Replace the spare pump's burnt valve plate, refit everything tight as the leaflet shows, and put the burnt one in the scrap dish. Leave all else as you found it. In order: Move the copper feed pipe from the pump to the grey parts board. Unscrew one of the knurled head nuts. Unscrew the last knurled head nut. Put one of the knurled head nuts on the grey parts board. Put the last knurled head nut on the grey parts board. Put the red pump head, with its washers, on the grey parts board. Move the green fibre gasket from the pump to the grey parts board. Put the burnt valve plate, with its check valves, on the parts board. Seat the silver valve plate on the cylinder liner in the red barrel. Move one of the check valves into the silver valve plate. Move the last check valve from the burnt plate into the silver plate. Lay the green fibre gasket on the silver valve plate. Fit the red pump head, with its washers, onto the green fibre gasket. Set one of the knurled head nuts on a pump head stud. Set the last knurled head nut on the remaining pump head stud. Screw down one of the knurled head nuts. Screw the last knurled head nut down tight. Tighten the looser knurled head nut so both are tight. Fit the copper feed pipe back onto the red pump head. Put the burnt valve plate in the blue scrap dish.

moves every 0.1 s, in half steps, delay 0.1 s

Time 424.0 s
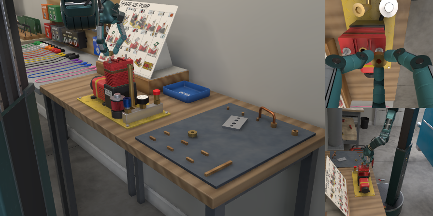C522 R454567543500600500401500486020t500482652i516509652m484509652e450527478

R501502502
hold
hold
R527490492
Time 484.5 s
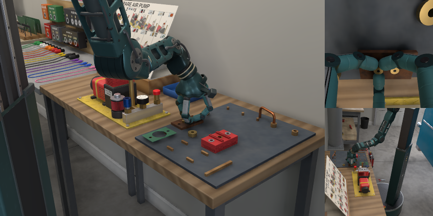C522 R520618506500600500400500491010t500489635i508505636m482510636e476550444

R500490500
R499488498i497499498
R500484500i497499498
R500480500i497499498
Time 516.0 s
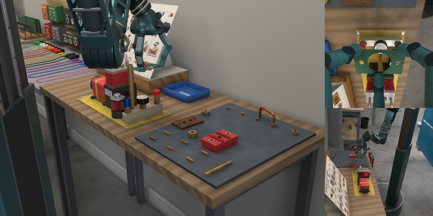C522 R486570519500600501401500486061t500461653i534520653m467519653e465544459

R439476580
R432486576502498499500
R429494573
R430498570
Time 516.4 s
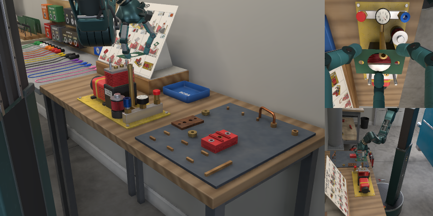C522 R472566537500600501401500485061t500461653i534520653m467519653e458534472

R442508556503500501500
R458516540
R479514519
hold
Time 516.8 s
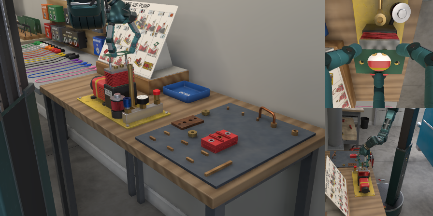C522 R462569546500600502401500485061t500461653i534520653m467519653e454527479

hold
hold
R500502500501500502500
R500506500
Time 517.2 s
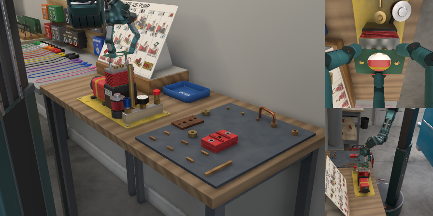C522 R462569546499600502401500485061t500461653i534520653m467519653e454528478

R502506499
R502506499
R500504500
R500504500
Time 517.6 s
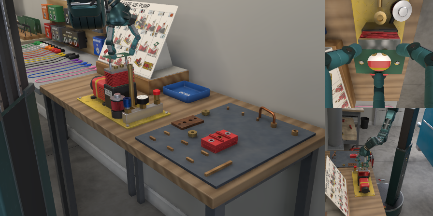C522 R463570546499600502401499485061t500461653i534520653m467519653e454528478

R500504500
R500506500
hold
hold
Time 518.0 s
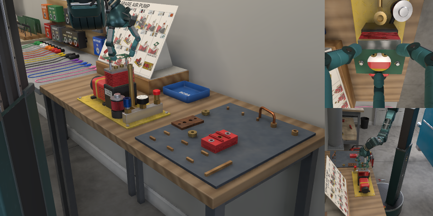C522 R463571546499600502401499485061t500461653i534520653m467519653e454528478

hold
R500508500
R500518500
R499524498
R500522500
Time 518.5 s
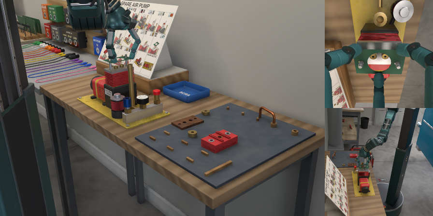C522 R463574546499600502401499485061t500461653i534520653m467519653e454529477

R500522500
R500520500
R500514500
R500510500
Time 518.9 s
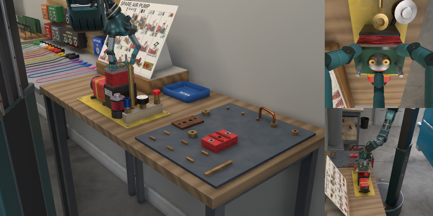C522 R463579546499600502401499485061t500461653i534520653m467519653e454529477

R502508499502500499500
R501506497
hold
R500500500
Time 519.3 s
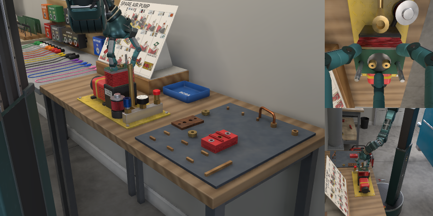C522 R463580546499600503401500485061t500461653i534520653m467519653e454530476

hold
Rt500501499
Rt500495499i502501499m494504500
Rt500493500i503502500m493504501
Ri504502500m493504501
Rt500499500i502501500m493504500
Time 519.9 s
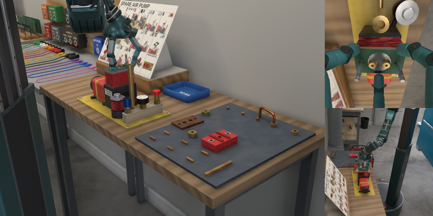C522 R463580546499600503401500485067t500457652i535520652m463521654e454530476

Rt500502500m493504500
Rm494504500
Rt500502500m494503499
Rm495503499
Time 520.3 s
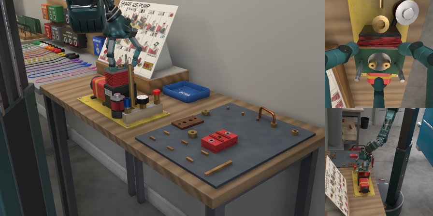C522 R463580546499600503401500485075t500457652i537521652m455526654e454530476

Rm495503499
Rm495503499
Rm496503499
hold
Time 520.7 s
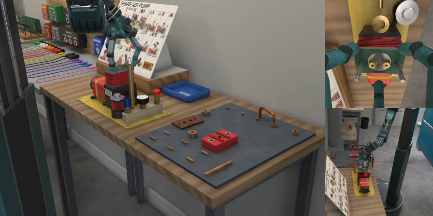C522 R463580546499600503401500485079t500457652i537521652m449529653e454530476

hold
R500492500
R500484500
R500472500
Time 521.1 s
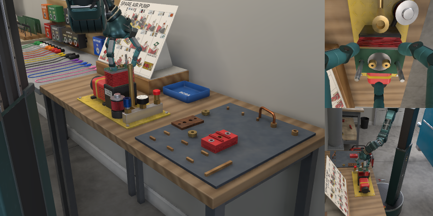C522 R463579546499600503401500485081t500457652i537521652m447531652e454530477

R500462500
R500452500
R499452498
R500470500
